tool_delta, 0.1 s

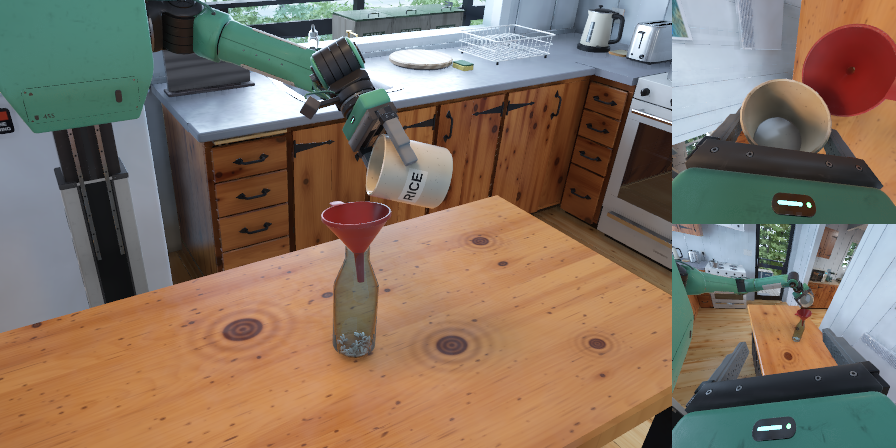R -637 182 905, 97 22 12, 20 -36 -91, 110. L 101 374 818, 45 65 -61, -23 75 63, 99. Camera 1646, 1 50 87, 100 -2 0

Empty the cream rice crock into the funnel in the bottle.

R500500500500500500500 L494503496492502483490
